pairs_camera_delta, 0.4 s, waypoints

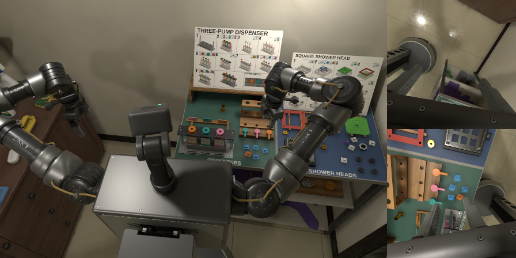R 326 -33 1230, 4 58 81, 27 77 -57, 44. L -447 -27 1152, 5 59 81, -5 -81 59, 110. Base. Camera 2057, -6 -59 -81

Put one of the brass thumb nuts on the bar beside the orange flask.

R: position x=+149 y=+18 z=+14 rotation rx=-0.5 ry=-6.4 rz=-9.9 | L: position x=+0 y=+0 z=+0 | base forward=+0 left=+0 turn_left=+0.0
